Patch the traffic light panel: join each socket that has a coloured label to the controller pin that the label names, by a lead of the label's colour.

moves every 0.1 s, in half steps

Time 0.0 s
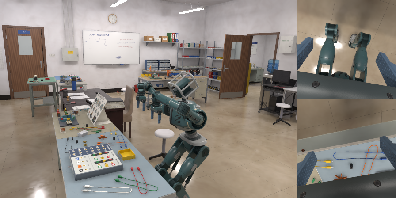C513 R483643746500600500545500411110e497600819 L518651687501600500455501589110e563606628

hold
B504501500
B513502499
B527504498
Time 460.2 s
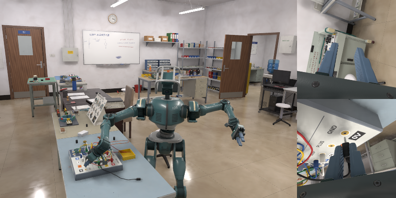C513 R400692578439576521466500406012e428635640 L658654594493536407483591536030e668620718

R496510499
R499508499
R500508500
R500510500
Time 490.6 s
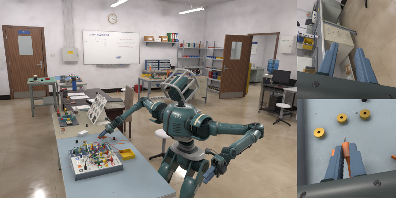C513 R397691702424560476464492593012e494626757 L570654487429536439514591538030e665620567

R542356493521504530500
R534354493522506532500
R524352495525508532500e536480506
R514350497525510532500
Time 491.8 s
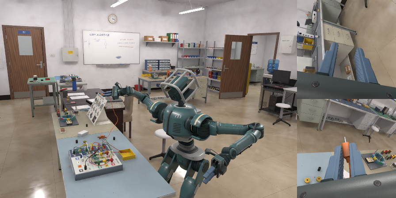C513 R406596701403518513499438578012e489619754 L570654487429536440514591538030e665620567

R503372500516502509500e395518446
R501400501513500507500e390532431
R500418503509498505500
R499422501509498505500
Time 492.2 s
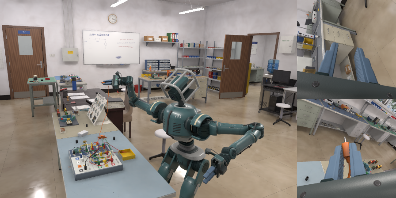C513 R407573701402513514501431572012e465625739 L570654487429536439514591538030e665620567

R503416494512496505500e410494389
R513398477516492506500e437452400
R527386459519488509500e460428417
R544396426522484515500e484420441
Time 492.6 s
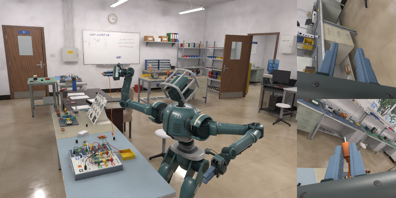C513 R409553696401509509499424565012e450618717 L570654487429536439514591538030e665620567

R558420396523478516500e502426469
R569456379525472517500e511444488
R574484370526468516500e514456499
R571502367525464515500e516464506
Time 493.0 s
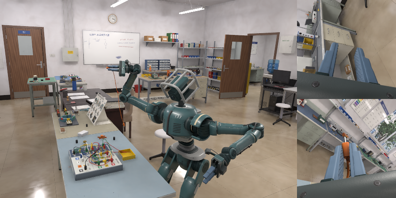C513 R424542672400496491499413549012e452604712 L570654486429536439514591538030e665620567

R571508367522460515500e510468493
R573512366522458512500e499474472
R573512366520454511500
R571510367517452508500
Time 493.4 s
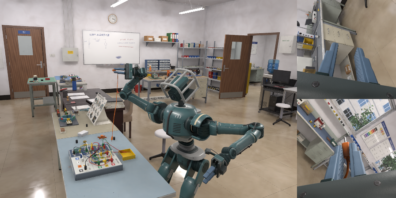C513 R439543644408491461495406534012e452598707 L570654486429536439514591538030e665620567

R571510367516452504500
R571508367514450499500
R573508368513450498500
R574508370511452494500
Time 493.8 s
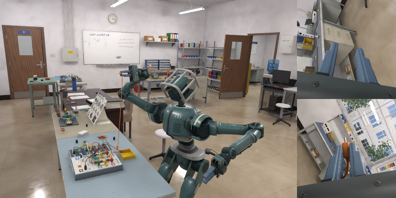C513 R455545615428496431486403520012e451594693 L570654486429536439514591538030e665620567

R573508368510454490500
R573508368508456488500
R572508370505458488500
R568506380504464487500
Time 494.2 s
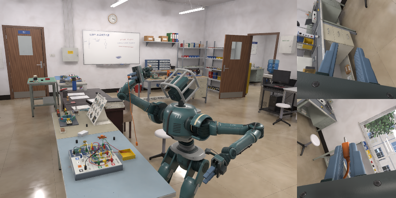C513 R471547587454505411474404508012e452591674 L570654487429536439514591538030e665620567

R560506392504470487500
R550504410503478491500
R538504429501484493500
R528502449500490494500
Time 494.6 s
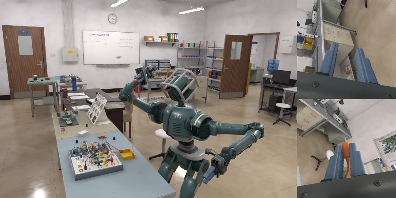C513 R482548567471511405466406500012e456590659 L570654486429536439514591538030e665620567

R517502467501494496500
R509500484
R504500496500498500500
hold
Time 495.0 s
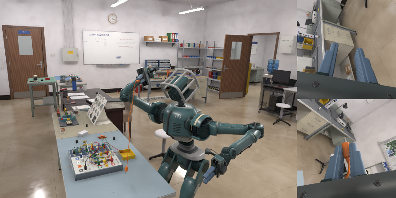C513 R485548563474512404465406498012e458590655 L570654486429536439514591538030e665620567

hold
hold
hold
hold
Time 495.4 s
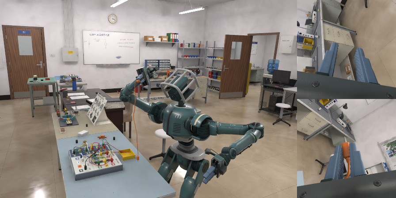C513 R485548563474511404465406498012e458590655 L570654487429536439514591538030e665620567

hold
hold
hold
hold
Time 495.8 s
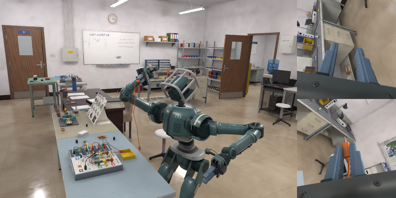C513 R485548563474511404465406498012e458590655 L570654487429536439514591538030e665620567

hold
hold
hold
hold
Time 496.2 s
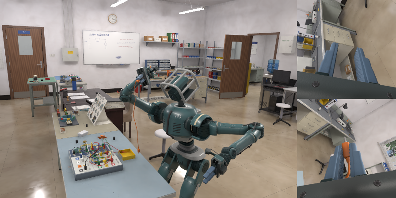C513 R485548563474511404465406498012e458590655 L570654487429536439514591538030e665620567

hold
hold
hold
hold
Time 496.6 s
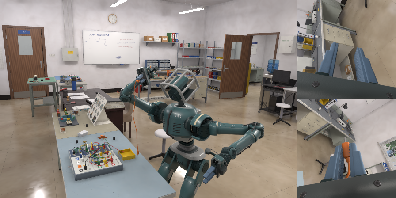C513 R485548563474511404465406498012e458590655 L570654487429536439514591538030e665620567

hold
hold
hold
hold
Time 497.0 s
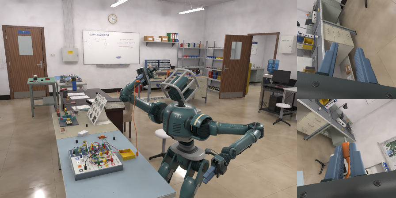C513 R485548563474511404465406498012e458590655 L570654487429536439514591538030e665620567

hold
hold
hold
hold
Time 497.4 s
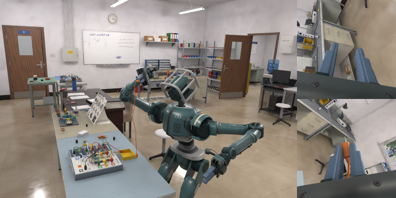C513 R485548563474511404465406498012e458590655 L570654487429536439514591538030e665620567

hold
hold
hold
hold
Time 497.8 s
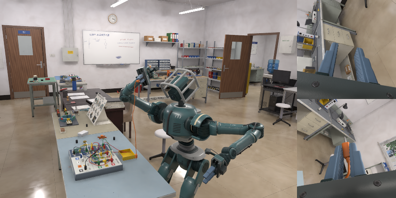C513 R485548563474511404465406498012e458590655 L570654487429536439514591538030e665620567

hold
hold
hold
hold
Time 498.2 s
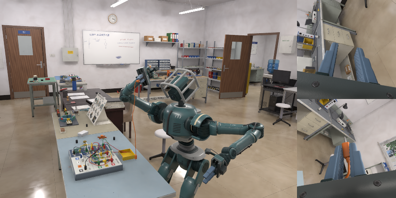C513 R485548563474511404465406498012e458590655 L570654487429536439514591538030e665620567

hold
R505512483503502503500
R513530466505502507500
R519562450507502510500
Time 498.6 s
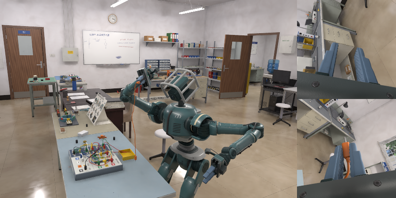C513 R486551559473513405467406497012e459590653 L570654487429536439514591538030e665620567

R519590450512504514500
R514610464515504516500
R505618480518504519500
R490620496521504522500
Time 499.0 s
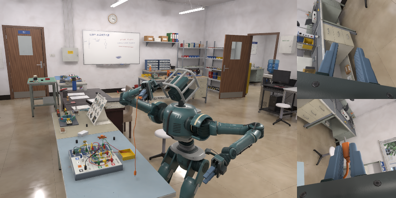C513 R489573551468518407478403488012e458596649 L570654486429536439514591538030e665620567

R475616507524504525500
R452604516525502526500
R432590527528502526500
R416574534531502526500
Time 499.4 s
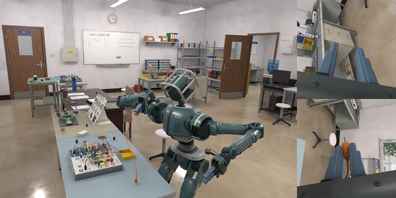C513 R480595554462528412496404471012e452603655 L570654486429536440514591538030e665620567

R409560539532500524500
R409556539532498524500
R411560540534496526500
R415564539535496524500e487510556
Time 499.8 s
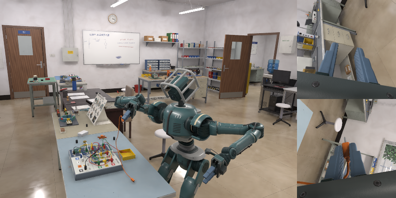C513 R461608563457540419514415450012e446607668 L570654487429536440514591538030e665620567

R418564536535494524500
R421564533535492521500
R422570534535492521500
R422572534536490520500
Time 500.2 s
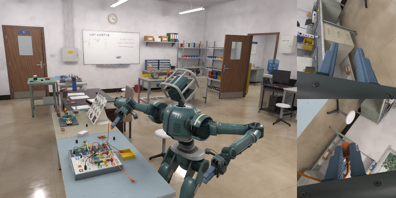C513 R443623570453552429531434431012e444610678 L570654487429536440514591538030e665620567

R423572533536488520500
R423572533535488519500
R423572533535488516500
R423572533533486514500
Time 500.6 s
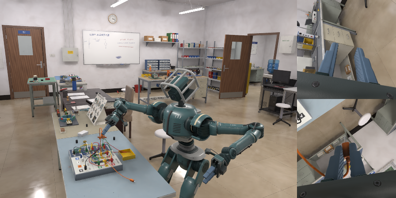C513 R427639577451563440544459420012e443614684 L570654487429536440514591538030e665620567

R425574534533484514500
R423574535532484513500
R422576534530486512500e499512507
R422578534527486509500
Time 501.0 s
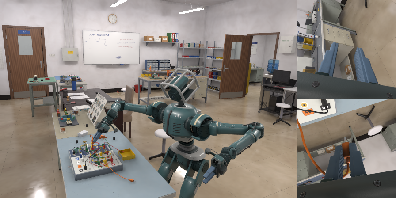C513 R410655584451571450556483419012e442618686 L570654487429536439514591538030e665620567

R423584533526486508500
R433594531521488506500
R447600522517490505500
R467600515510494504500
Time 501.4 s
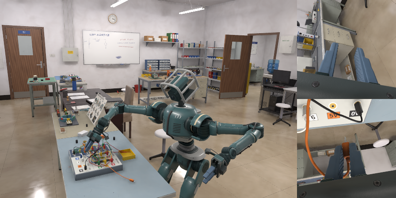C513 R396675591452577458564499423012e442625686 L570654487429536439514591538030e665620567

R483590506
R494568503500500500500
R499544501
R501520499
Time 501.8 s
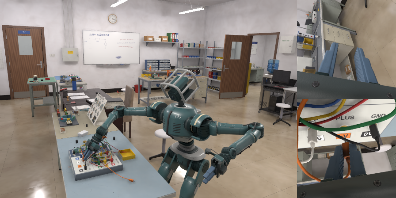C513 R393690592452577459565500424012e442631684 L570654487429536439514591538030e665620567

R501506499
hold
hold
hold
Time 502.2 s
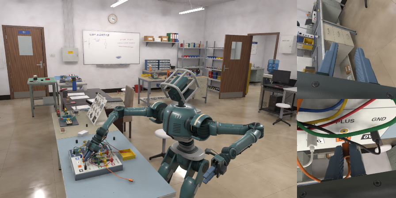C513 R393691592452577459565500424012e442631684 L570654487429536439514591538030e665620567

hold
hold
hold
hold
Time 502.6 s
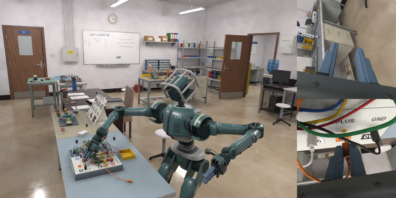C513 R393691592452577459565500424012e442631684 L570654487429536439514591538030e665620567

R501506501
R501512501
R501514501
R501510499
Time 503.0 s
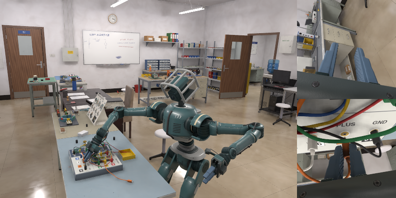C513 R393693592452577459565500424012e442632684 L570654487429536439514591538030e665620567

R501508499
R500510500
R499512501
R499512501
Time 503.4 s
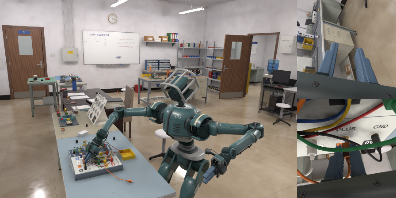C513 R394694592452577459565500424012e442633684 L570654487429536439514591538030e665620567

hold
hold
hold
R501512501
R501518501
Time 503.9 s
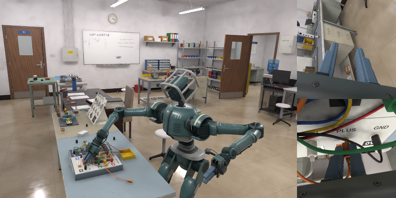C513 R394695592451577459565500424012e442633684 L570654487429536439514591538030e665620567

R501522501
R500522503
R502528504
R502530504
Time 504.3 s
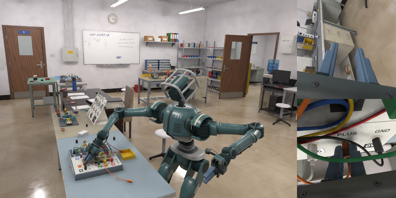C513 R394697592451576458565500424012e442634684 L570654487429536439514592538030e665620567

R502528504
hold
hold
R501516501
R500506500
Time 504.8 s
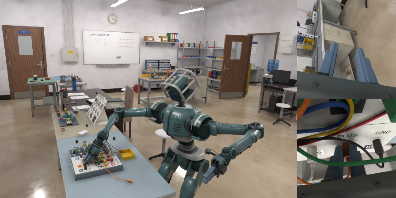C513 R394697592450576458565500424012e442635684 L570654487429536439514592538030e665620567

R500500500
R500494500
hold
hold
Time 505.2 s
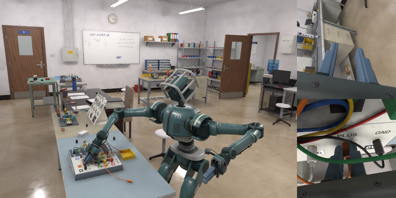C513 R394697592452577459565500424012e442634683 L570654486429536440514591538030e665620567

R501492501500500500510
R501492501500500500509
R501496501
hold
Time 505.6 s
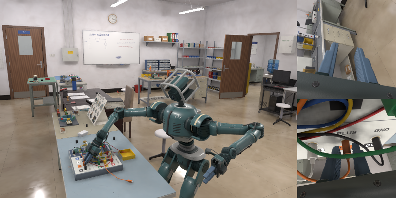C513 R394696592452577459565500424021e442634684 L570654487429536439514591538030e665620567

R501500501
R507488507
R515470514
R522444518
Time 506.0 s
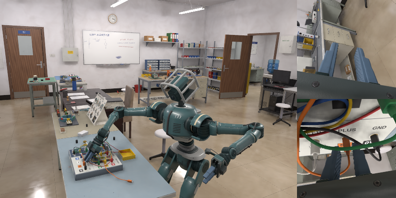C513 R396692594452577459565500424021e442632686 L570654487429536439514591538030e665620567

R523420519499500501500e503460535
R522408518
R517406513
R512412508501500499500
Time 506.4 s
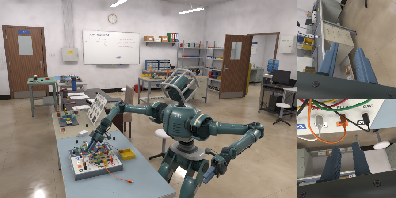C513 R400672597451577459565500424021e442624693 L570654487429536439514591538030e665620567

R507424507
R504444504
R503464503
R500484500
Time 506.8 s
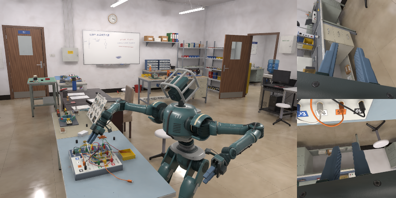C513 R401661598452577459565500424021e443620694 L570654487429536439514591538030e665620567

hold
hold
hold
R500500500 B499498503
B497492512
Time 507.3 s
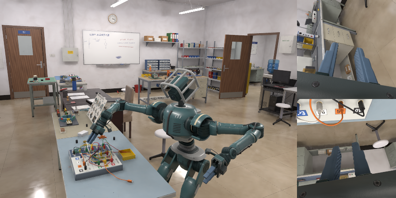C513 R401661598452577459565500424021e443620694 L570654487429536439514591538030e665620568

B493484525
B490476536
B488471544
B488468548
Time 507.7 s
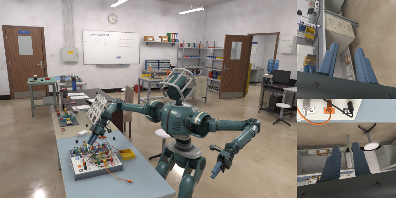C513 R404661590457577454573500432021e436620691 L585654499437536432509591539030e669620587

B488468549
B489471545
B491476537
R501500499 B493483527
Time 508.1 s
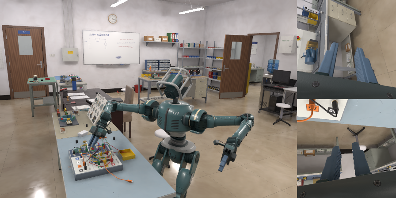C513 R408661582463577449581500441021e426620686 L599654515446536424504592540030e672620614

B496491514
hold
hold
hold
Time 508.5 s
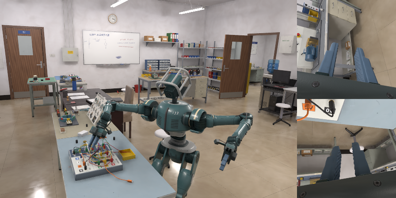C513 R409661581464577448582500443021e425620685 L600654516447536423504591540030e672620619

hold
hold
hold
R518508495500502497509
R541516489501504490500
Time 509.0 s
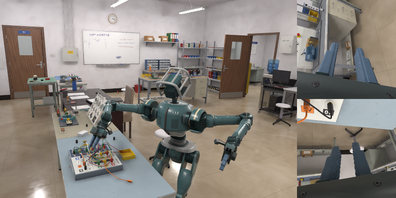C513 R411662580464578448581499442026e425620684 L600654516447536423504591540030e672620619

R567522481503510476500
R584524477506518462500
R587522477508524453500
R583520479508526450500
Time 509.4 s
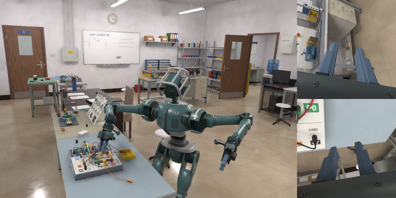C513 R428667576481588456569480431030e426620676 L600654516447536423504591540030e672620619

R577518479509528449500
R573516480512530449500
R570514480514530447500
R567514481515530448500
